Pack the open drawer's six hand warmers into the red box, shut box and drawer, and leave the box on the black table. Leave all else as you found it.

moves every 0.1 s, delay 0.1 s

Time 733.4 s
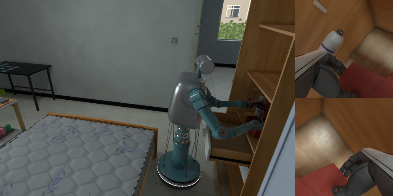C525 R752698552586517547548499412031t516523624i521569625m504569625e629701537 L766699631580518442441500419053t515487625i521418626m504420625e659711682

R500500502t500504500i500495500m500495500 L499500501t500496500i500505500m500505500
R499500502t500504500i500495500m500494500 Lt500496500i500505500m500505500
R499500502t499504500i500495500m500494500 Lt500496500i500505500m500505500
R500500502t499504500i500494500m500494500 L500500501t500496500i500506500m500505500
R500500502t500505500i500494500m500494500 L499500501t500496500i500506500m500505500
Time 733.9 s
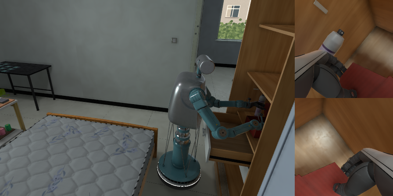C525 R752698553586518547548499412019t515528624i521562626m504561626e629702537 L766699631580518442441500419040t515482625i521426626m504428625e659711682

R499500502t500505500i500499500m500494499 Lt500495500i500506500m500505500
R499500502t500505500m500494499 Lt500495500i500506500m500505500
Rt500505500m500499499 L499500500t500495500i500506500m500505500
R499500501t500503499i500495499m500498499 Lt500495500i500506500m500506500
Rt501507498i500492498m500496498 L499500500t500495500i500504500m500506500
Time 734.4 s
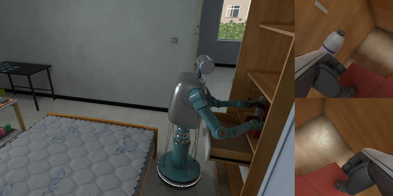C525 R752698554586517547548499412010t515534625i521560626m504557626e629702537 L765699632580518442442500419026t516475625i521435626m504435626e658711682

R499500500t501511496i499489497m500493497 L499500500t500495500i500500499m500506500
R499500501t501512496i499492497 L499500500t500494499m500506499
Rt501513496i500492498m500494498 L499500500t500496499i500505499m500502499
Ri500494498 L499500500t500491498i500508499m500502498
R499500500 L499500500t501488496i500511497m500504497
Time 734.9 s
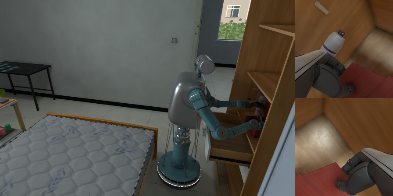C525 R751698554586517547548499412005t515535624i521554625m504554625e629702537 L765699632580518442441500419017t515471624i521438625m504440626e658711683

L499500500i499508498
R499500500 L499500500t501489497i499508498m500505499
R498500501 L498500500m500504499
R497500502500501500500 L496500500
R493500504500503500500 L492500499500498500500t501490498i500507498m500504499
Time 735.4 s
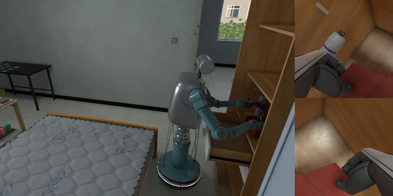C525 R751698554586518547548499412004t515535624i521553624m504554625e628703537 L764699632580518442441500419009t515467623i521442625m504442625e657712683

R489501506500505500500 L488501498500497500500t501490497i500507498
R486501509500506500500e492511509 L484501496500497500500
R485501511500507500500t501512496m501494497e492512511 L483501494500497500500i500507498m500506498
R485502513500507500500i500495498m501493497e493513515 L483502492500497500500t501494498
R486503515500507500500t501510497e494513518 L484503491500497500500
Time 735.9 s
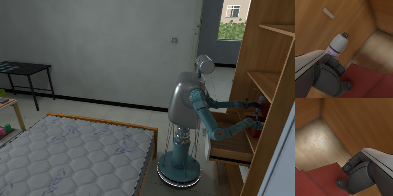C525 R744699557591518538539499408000t515538623i521553624m504555625e624708542 L757700631582518446445500416002t516462622i521446624m504444625e652715680

R488503516501507500500t501509497e495511520 L484503490500497500500
R490504516501508499500i499495499e497510521 L486503489t500495499m501504498
R492504517500508499500e499509522 L487504487500498500500i499504499e498500495
R494505518500507500500m500495498 L489504486500497500500t500495499e504498498
R496505518500507501500 L491504486500497500500t500494498i500505499e508496497
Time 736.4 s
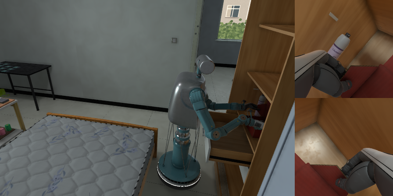C525 R739701564595517525526499403000t516538624i521552624m505552625e622713553 L749701626585518450449501414000t516461623i521447624m505446624e649715677

R497505517500507500500 L493505486500497500500m500503499e508495497
R498506515500506500500 L494505488e507496496
R498507513500504500500 L494506490500499501500i499506498e505497497
R497509510t499510496m500497498 L494508494500499500500t499493498e503499500
R496510506500500500500 L495509497e502500504
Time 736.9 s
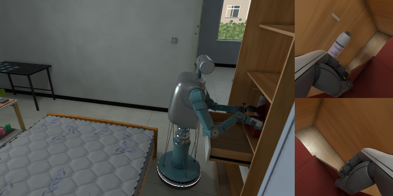C525 R737703571598517515515499401000t516537624i521553625m504553625e623715561 L746703620587517454454500411001t517462623i521446625m505447624e652714676

R496511504 L495510499m500502500e499501505
R496511503 L496510500
R497512502500499500500 L496511500500501500500
R497512502 L497512500
R498513501 L497513501501501500500
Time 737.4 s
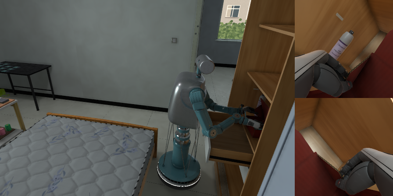C525 R734706571598515514514498401000t515537623i521553625m504552624e620717561 L743707621588515455454501411001t516463623i521447625m505447625e651715679

R498513501 L498513501
R499513500500499500500 L499512501
R499513499 L499512502500501500500
R499512499 L499511502
R500509500 L500509501
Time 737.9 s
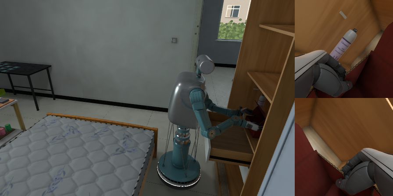C525 R732711570598514514515498401000t515538623i521553625m504552624e617718561 L741712622588514454454502411000t515463623i521447624m505447625e649716681

R501506500 L501506500
hold
R501503501
hold
hold
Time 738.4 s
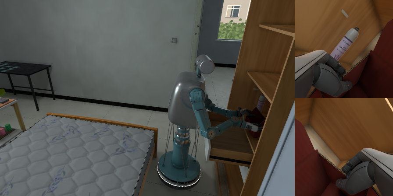C525 R732713570598514514515498401000t515538623i521553625m504552624e617718561 L741713623588514454453502412000t515463623i521447624m505447625e649716681

hold
hold
hold
hold
hold
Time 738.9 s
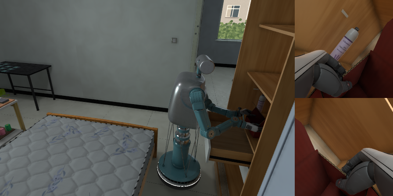C525 R732713570598514514515498401000t515538623i521553625m504552624e617718561 L741713623588514454453502412000t515463623i521447624m505447625e649716681

Rm500497500
hold
hold
hold
hold
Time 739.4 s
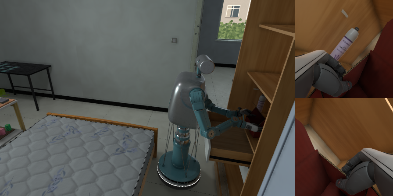C525 R732713570598514514515498401000t515538623i521553625m504552625e617718561 L741713623588514454453502412000t515463623i521447624m505447625e649716681

hold
hold
hold
hold
hold
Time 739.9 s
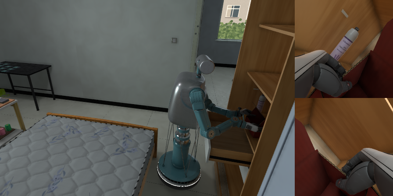C525 R732713570598514514515498401000t515538623i521553625m504552625e617718561 L741713623588514454453502412000t515463623i521447624m505447625e649716681

hold
hold
hold
hold
hold
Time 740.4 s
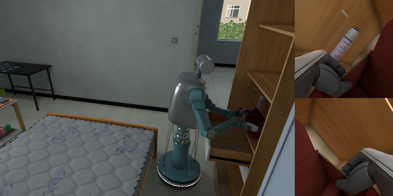C525 R732713570598514514515498401000t515538623i521553625m504552625e617718561 L741713623588514454453502412000t515463623i521447624m505447625e649716681

hold
hold
Lt502492497i500506497m500501499
hold
hold
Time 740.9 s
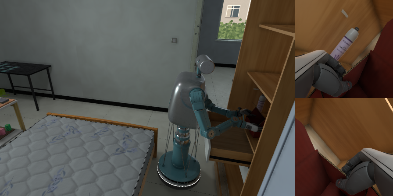C525 R732713570598514514515498401000t515538623i521553625m504552625e617718561 L741714623588514454453502412000t515463623i521447624m505447624e649716681

hold
hold
Rm500497498
hold
L501501499t501495499i499504499m499500500
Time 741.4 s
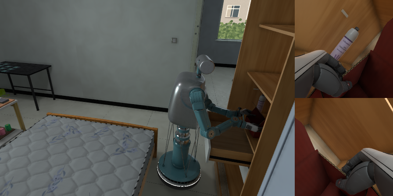C525 R732713570598514514515498401000t515538623i521553625m504552625e617718561 L741714623588514454453502412000t515462623i521447624m505447624e649716681

L501500499t500499500i500501500m499500500
L501499499t500501500i500499500m500499500
L501498499t500501500i500499500m501498500
L500498500t500502500i500498500m500498500
L496497501500501500500t500503500i500498500m500497500
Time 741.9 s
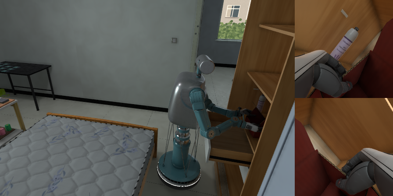C525 R732713570598514514515498401000t515538623i521553625m504552625e617718561 L741713622587515454453502412003t515464624i521445624m505446624e649716681

L491497503500502500500t500506500i500493500m500492500
L482497505500504500500i500492500m500492500
L475496506500505500500t500497501i500497501m500503501e488507522
R500502501500501500500 L472493506501507501500t500496501i500497501m500503501
R501502501500503500500 L472488504502508503500i500498501m500504501
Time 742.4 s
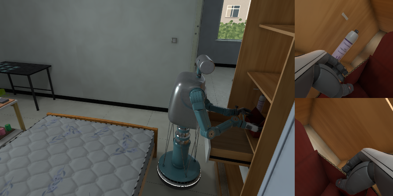C525 R732713570598514514515498401000t515538623i521553625m504552625e617718561 L732711624584515448448502415014t515467624i521437625m504441625e643719690

R500502502500505501500 L472480500503510507500t500495500i500498500m500501500
R500502502500505501500 L473473496504511510500t500495500
R501502501500506501500 L475468493505512511500t500495500e511496504
R500502501500506501500 L478465489506512511500t500495500e527489499
R501502501500505501500 L484462485508512511500t500499499i500502499m500501499e534485486
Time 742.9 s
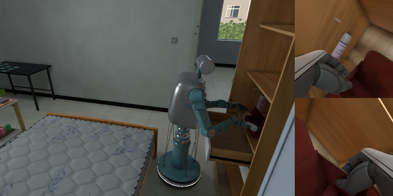C525 R732713570599514505505498400000t515538623i521552625m504552625e619718566 L717698622569531435432498427007t515461625i521435625m504443626e646718694

R501502501500503500500 L490460480510512511500t500495498i500505499m500504499e535483471
L496458476511512510500t500498500i500503500m500504500e537478461
L502459474511512509500i500503501m500504501e538471458
R500502501500500501500 L512465473511512507500i500503501m500504500e535467462
L522472471510511506500i500505500e537461475
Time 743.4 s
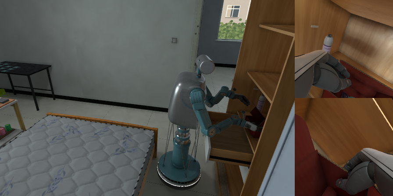C525 R732713570599513501501498400000t515538623i521552625m504553625e620718568 L713678610546555430418496443000t515457624i521439626m504447626e665705675

L533480470509510505500i500506500e537458487
L536488472507509504500i500506500e533459496
L530498478505507503500i500506500e524468502
L520505486504504502500t500497499i500503499m500502500e515479505
L508508494502502501500t501491497i499505497m500504499e508490506
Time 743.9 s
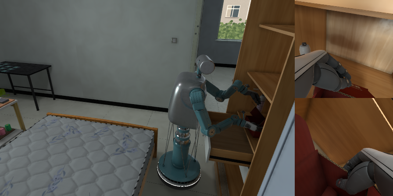C525 R732713571599514501501498400000t515538623i521553625m504553625e620718568 L727671596530568433410497457000t515458625i521446626m504449625e680686671

L501508499501501501500t500494498i499502498m500502499e503498507
Lt500496499e501500504
L500502500
hold
hold
